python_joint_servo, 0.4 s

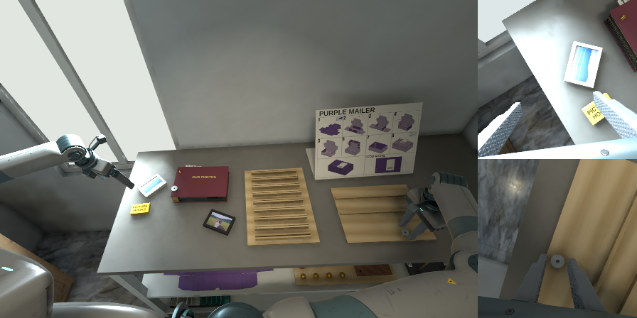R joints 78 83 -98 62 98 -72 -124, 438 -815 41, -1 0 -100, 98 19 -1, 38. L joints 91 47 -101 100 81 -67 -148, 671 261 113, 23 -10 -97, -39 -92 0, 128. Torso joints 733. Base. Camera 32 -274 907, 67 4 -74, -2 -100 -6
right.servo_j([1.353, 1.446, -1.709, 1.074, 1.719, -1.249, -2.159])
right.gripper.move(0.038)
left.servo_j([1.581, 0.826, -1.756, 1.751, 1.411, -1.178, -2.582])
left.gripper.move(0.128)
torso.move(0.733)
base.move(0.000, 0.000, 0.000)

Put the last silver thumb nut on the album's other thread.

right.servo_j([1.315, 1.428, -1.716, 1.052, 1.740, -1.210, -2.170])
